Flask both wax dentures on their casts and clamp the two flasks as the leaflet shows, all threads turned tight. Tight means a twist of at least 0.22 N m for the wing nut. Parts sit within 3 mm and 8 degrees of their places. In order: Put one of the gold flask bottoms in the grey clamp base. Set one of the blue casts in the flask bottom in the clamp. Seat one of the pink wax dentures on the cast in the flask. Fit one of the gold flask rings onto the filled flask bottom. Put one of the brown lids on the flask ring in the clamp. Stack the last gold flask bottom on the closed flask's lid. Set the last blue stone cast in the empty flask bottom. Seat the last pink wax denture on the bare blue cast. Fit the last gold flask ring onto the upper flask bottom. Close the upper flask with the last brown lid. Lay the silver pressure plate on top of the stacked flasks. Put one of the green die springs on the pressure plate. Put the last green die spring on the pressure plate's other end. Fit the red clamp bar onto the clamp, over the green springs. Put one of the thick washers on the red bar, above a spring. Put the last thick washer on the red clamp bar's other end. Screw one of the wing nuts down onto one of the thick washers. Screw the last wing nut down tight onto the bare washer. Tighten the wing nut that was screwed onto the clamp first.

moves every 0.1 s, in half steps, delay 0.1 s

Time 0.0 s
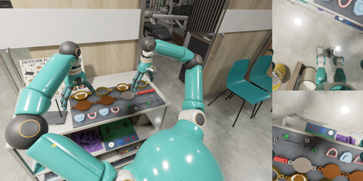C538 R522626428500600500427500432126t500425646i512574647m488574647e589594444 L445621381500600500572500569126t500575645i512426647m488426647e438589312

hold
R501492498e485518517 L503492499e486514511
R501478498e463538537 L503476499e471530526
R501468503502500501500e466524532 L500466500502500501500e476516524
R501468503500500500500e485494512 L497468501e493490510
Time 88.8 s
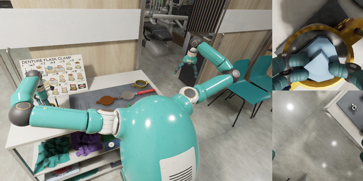C538 R603640488500600500405500532126t500425646i512574647m488574647e656614448 L373680419500600498582498443025t500523630i512481631m488481631e402618351

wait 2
L500500500t500497499i500503499m500503499
Lt500500499i500501500m500501500
Lt500502500i500498500m500498500
Lt500503500i500497500m500497500
Lt500504500i500495500m500495500
Li500495500m500495500
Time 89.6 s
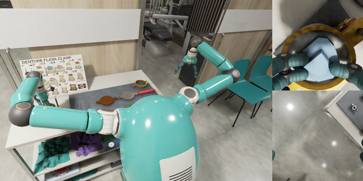C538 R603640488500600500405500532126t500425646i512574647m488574647e656614448 L373681419500600498582498443028t500525630i512480631m488480631e402618351

Lt500501500
hold
hold
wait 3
L500488500t500493500i500505500m500505500
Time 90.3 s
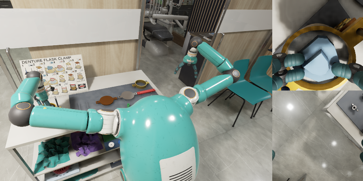C538 R603640488500600500405500532126t500425646i512574647m488574647e656614448 L373681419500600498582498443035t500527629i512475631m488475631e402618351

L500470500
L500442500i500505500m500505500
L500416500t500497500i500504500m500504500
L500396500
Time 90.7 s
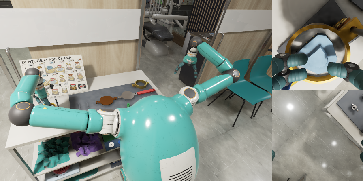C538 R603640488500600500405500532126t500425646i512574647m488574647e656614448 L373674419500600498582499443024t500521629i512479631m488479631e402618351

L506386501500496500500t500501499i500501499m500502499
L532398502500472500500t500499499i500503499m500503499
L562422504498448502500t500501500i500501500m500501500
L584458507498430502500t500498499i500502499m500502499
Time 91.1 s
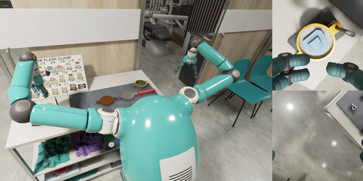C538 R603640488500600500405500532126t500425646i512574647m488574647e656614448 L376651419501600499587499451021t500520629i512482630m488482630e402616354

L596488509500420500500t500499501i500499501m500499501
L600500508502414500500
L600502508500414500500t500500501
L600504510500414498500m500499500
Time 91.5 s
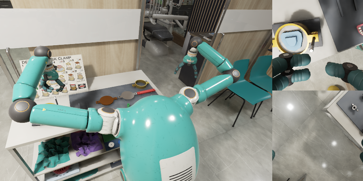C538 R603640488500600500405500532126t500425646i512574647m488574647e656614448 L396645421499600499600501507019t500519630i512483631m488483631e403615353

L600522510502414498500
L598540509502416498500
L584568507500428498500
L566596505500444498500
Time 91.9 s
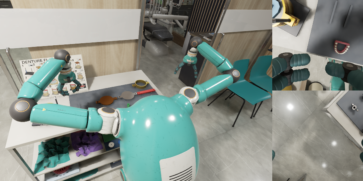C538 R603640488500600500405500532126t500425646i512574647m488574647e656614448 L418650423499600500576501565020t500519630i512482631m488482631e402615355

L550614505500456498500
L538616503500464498500e495510503
L532606502500472498500
L528590502502478498500
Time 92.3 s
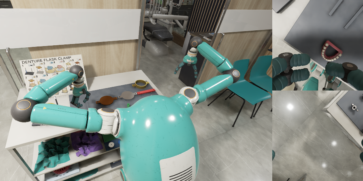C538 R603640488500600500405500532126t500425646i512574647m488574647e656614448 L430673424499600499548501588020t500519630i512482631m488482631e401618356

L520568501502484500500
L512542502500488500500
L506520501
hold
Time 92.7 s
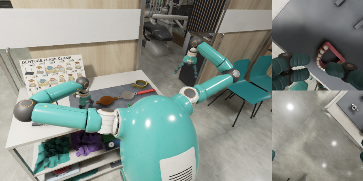C538 R603640488500600500405500532126t500425646i512574647m488574647e656614448 L434688425499600499536501593020t500519630i512482631m488482631e400622360

hold
L506510499
L513522496
L517538494
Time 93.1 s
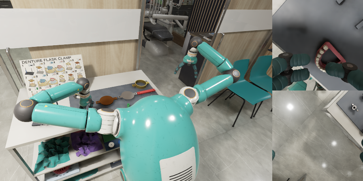C538 R603640488500600500405500532126t500425646i512574647m488574647e656614448 L435690425499600499535501594020t500519630i512482631m488482631e399623360

L517546494502498500500
L513540496
L504526501
L500514500
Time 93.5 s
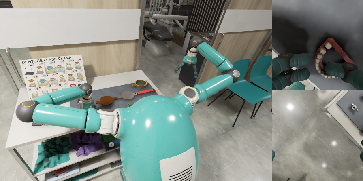C538 R603640488500600500405500532126t500425646i512574647m488574647e656614448 L439699423499600500535500594020t500519630i512482631m488482631e399626362

hold
hold
hold
Lt500495500i500505500m500505500
hold
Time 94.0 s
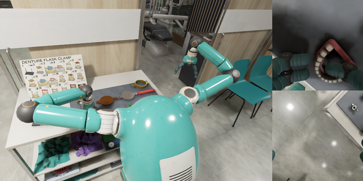C538 R603640488500600500405500532126t500425646i512574647m488574647e656614448 L439701423499600500535500594020t500519630i512482631m488482631e399627363

Lt500495500i500505500m500505500
Lt500496500i500505500m500505500
Li500505500m500505500
Lt500497500i500506500m500505500
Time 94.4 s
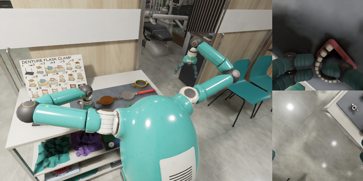C538 R603640488500600500405500532126t500425646i512574647m488574647e656614448 L439701423499600500535500594009t500513630i512488631m488488631e399627363

Lt500496500i500506500m500505500
Lt500500499i500501499m500501499
Lt500499498i500501498m500502498
Lt500497497i500502498
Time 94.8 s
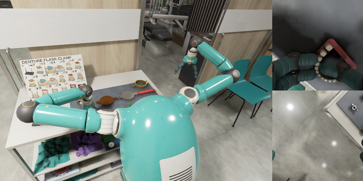C538 R603640488500600500405500532126t500425646i512574647m488574647e656614448 L439701423499600500535500594003t500512630i512492631m488491631e399627363

hold
Lt500496498i500503499m500503499
hold
hold
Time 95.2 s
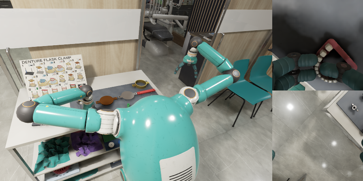C538 R603640488500600500405500532126t500425646i512574647m488574647e656614448 L439701423499600500535500594003t500511629i512492631m488491631e399627363

L500486500
L498468500
L494442499
L486418498500502500500
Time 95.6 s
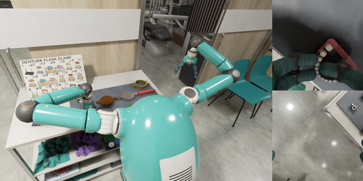C538 R603640488500600500405500532126t500425646i512574647m488574647e656614448 L438696423499600500535500594003t500511629i512492631m488491631e399625362

L472398498500504500500
L458388496498504500500
L452386494498506500500
L446388493500506500500
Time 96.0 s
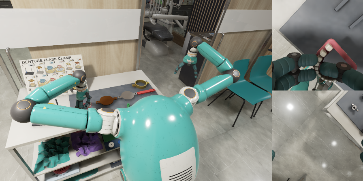C538 R603640488500600500405500532126t500425646i512574647m488574647e656614448 L431673423499600500537500593003t500511629i512492631m488491631e401618355

L433398491500508500500
L417414489498510500500
L399440488498512500500
L385464486500512502500
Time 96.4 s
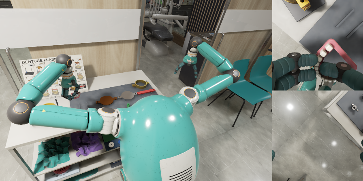C538 R603640488500600500405500532126t500425646i512574647m488574647e656614448 L415652420500600500543500590003t500511629i512492631m488491631e404614350

L377484485500514502500
L375494485500514502500
L375500485500514502500
L381510486500514502500
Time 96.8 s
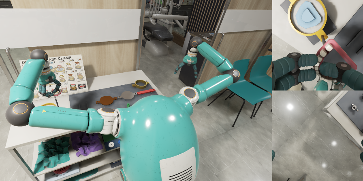C538 R603640488500600500405500532126t500425646i512574647m488574647e656614448 L388648416501600500552500585003t500511629i512492631m488491631e404613347

L407548489500510502500
L440588494500506502500i500503498m500504497
L470602498
L492594501
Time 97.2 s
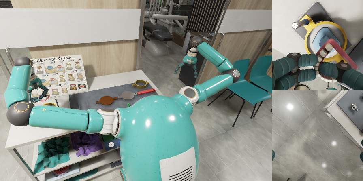C538 R603640488500600500405500532126t500425646i512574647m488574647e656614448 L371660414501600500558500582002t500511629i512492631m488491631e403615349

L500568500
L502542500500500502500
L502518500
hold
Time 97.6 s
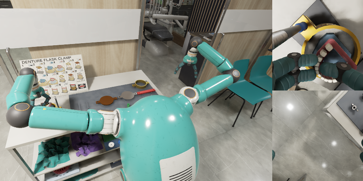C538 R603640488500600500405500532126t500425646i512574647m488574647e656614448 L371673414500600499558501581002t500511629i512492631m488491630e404615348

L500500500
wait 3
L500508500500502498500
L502516500499502496500
L502522500
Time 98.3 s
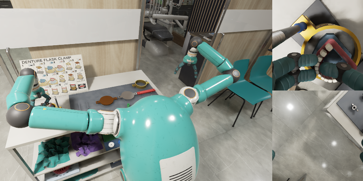C538 R603640488500600500405500532126t500425646i512574647m488574647e656614448 L371674414500600499559500581003t500511629i512492631m488491630e404615348

L500522498500500498500
L500518498
L500512500
hold
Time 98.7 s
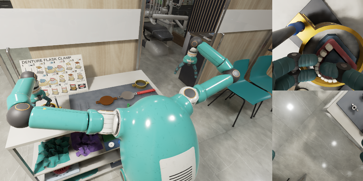C538 R603640488500600500405500532126t500425646i512574647m488574647e656614448 L371679414502600499559500581003t500511629i512492631m488491630e403616348

L500502500
L500502500
hold
Lt500498499i500502499m500503499
Lt500499500i500501500m500501500
Lt500501500i500499500m500499500
Lt500502500i500498500m500498500
Lt500504500i500496500m500496500
Lt500505500i500495500m500495500
Lt500505500i500493500m500495500
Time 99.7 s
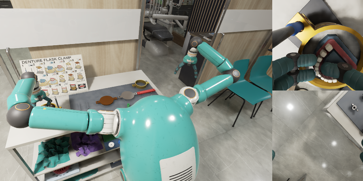C538 R603640488500600500405500532126t500425646i512574647m488574647e656614448 L371679414502600499559500581006t500513629i512491630m488489630e403616348

Lt500504500
Lt500503501i500497500
hold
hold
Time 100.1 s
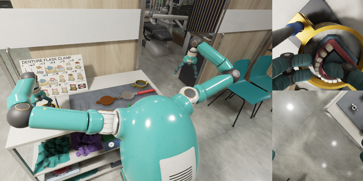C538 R603640488500600500405500532126t500425646i512574647m488574647e656614448 L371679414502600499559500581017t500518629i512484630m488485630e403616348

hold
L500498500t500501501
L500488500
L500474500t500500501
L500468500t500498500
L500470500
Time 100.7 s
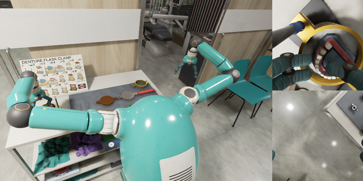C538 R603640488500600500405500532126t500425646i512574647m488574647e656614448 L371676414502600499559500581018t500519630i512484630m488485630e403616348

L500482500
hold
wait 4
L500502500
hold
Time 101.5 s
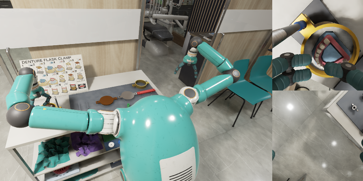C538 R603640488500600500405500532126t500425646i512574647m488574647e656614448 L371672414502600499559500581016t500517630i512484630m488485630e403616348

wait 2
Lt500502503i500498503m500498503
Lt500513512i500486512m500486512
Lt500533518i500465518m500465518
Lt500547513i500453513m500453513
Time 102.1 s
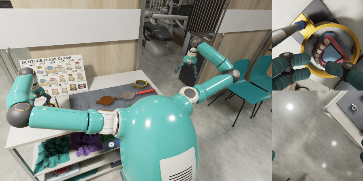C538 R603640488500600500405500532126t500425646i512574647m488574647e656614448 L371673414502600499559500581024t500521634i512480635m488480635e403616348

Lt500541504i500458504m500458504
Lt500526498i500476498
Lt500512497i500489497m500489497
hold
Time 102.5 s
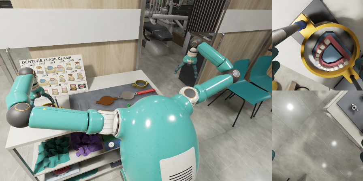C538 R603640488500600500405500532126t500425646i512574647m488574647e656614448 L371673414502600499559499581123t500570647i512430648m488430648e403616348

Lm500498499
L500494500t500499500i500501500m500501500
L500482500t500495502i500505502m500504502
L500460500t500498501i500502501m500501501
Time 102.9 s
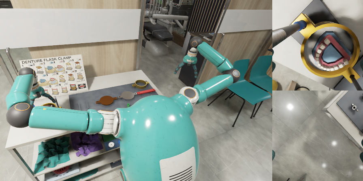C538 R603640488500600500405500532126t500425646i512574647m488574647e656614448 L371672414502600499559500581126t500574646i512427646m488427647e403616348

L500436500t500496501i500504501m500503501
L501412504500498500500t500495501i500504501m500504501
L509396509498492500500i500504501
L528412528498474500500t500502498i500499499m500499499
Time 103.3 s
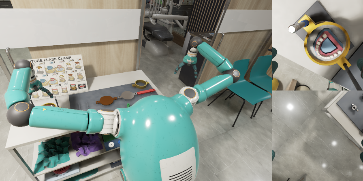C538 R603640488500600500405500532126t500425646i512574647m488574647e656614448 L371659414502600499558499581121t500569647i512432648m488431648e403615349

L557450556498450502500t500502499i500499499
L579480575498432502500t500504498i500497498m500498498
L586494582500426502500t500502499i500498499m500499499e491512563
L585500584500426502500e497506568
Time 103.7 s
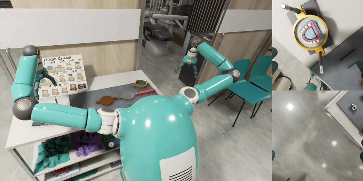C538 R603640488500600500405500532126t500425646i512574647m488574647e656614448 L382646425501600499528501596122t500570646i512431647m488430647e400619361

L585502584500424500500e500506575
L586510582500424500500e505498569
L584520580500424500500e510488562
L582534578502428500500e514484562
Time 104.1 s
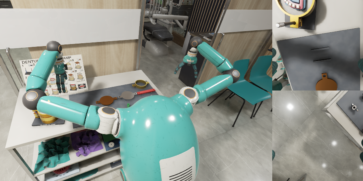C538 R603639488500600500405500532126t500425646i512574647m488574647e656614448 L401647444500600499471501596124t500571646i512430647m488430647e400619376

L579548575502430500500e514498562
L573554573500434500500e515510567
L571560572500434498500
L573562571502434498500
